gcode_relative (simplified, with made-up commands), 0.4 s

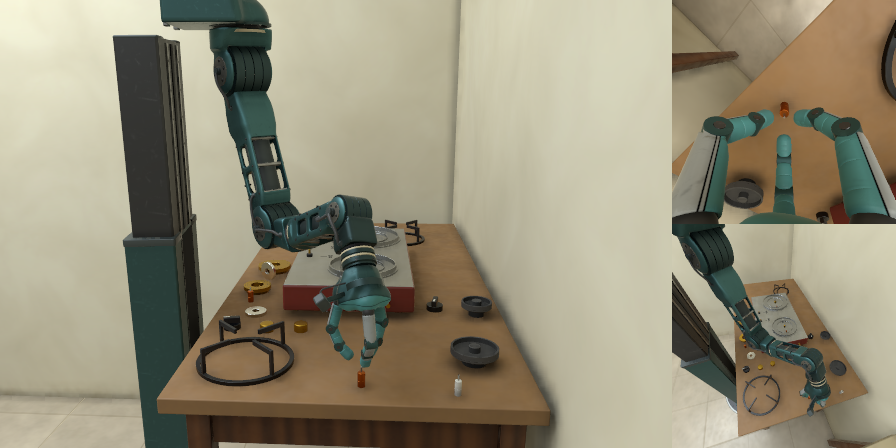R 306 -384 65, 0 0 -100, -20 98 0, 27, tips 0 -22 152, 19 11 152, -19 11 152. Base. Camera 229 -1298 527, 4 97 -24, 100 -4 -1

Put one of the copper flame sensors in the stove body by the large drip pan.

G91 G1 X0.0 Y0.3 Z-29.0 A0.0 B0.0 C-0.5 S25.3
M100 (thumb) 0.0 2.4 0.2
M100 (index) -2.0 -1.7 -0.1
M100 (middle) 2.2 -1.2 -0.1
